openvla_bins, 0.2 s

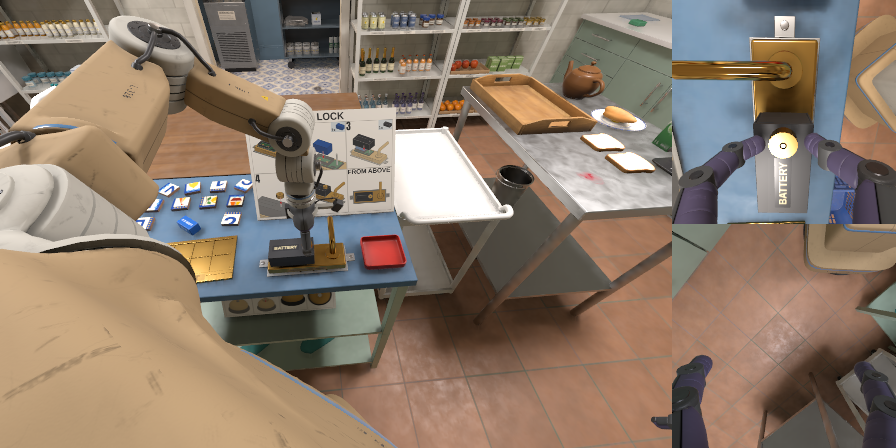R 569 348 395, 0 67 74, -74 -50 45, 126, tips 0 -74 146, 0 74 147. L -72 47 678, 0 66 75, 14 74 -66, 35, tips 0 27 146, 0 -25 146. Base. Head 42 48. Camera 1473, 0 -67 -74

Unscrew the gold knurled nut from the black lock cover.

128 128 128 128 128 128 255 128 128 128 128 128 128 128 128 128 128 128 128 62 128 125 128 128 135 127 128 128 128 128 128
